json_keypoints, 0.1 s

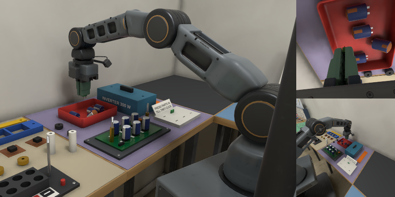R 648 165 85, 0 -1 -100, -95 -30 0, 4. Base. Camera -208 537 378, 75 -58 -32, -59 -80 7
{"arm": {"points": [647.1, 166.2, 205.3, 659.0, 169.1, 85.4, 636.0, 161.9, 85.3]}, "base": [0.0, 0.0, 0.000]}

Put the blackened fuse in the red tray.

{"arm": {"points": [649.6, 164.3, 166.2, 660.0, 166.5, 46.3, 640.9, 160.5, 46.2]}}
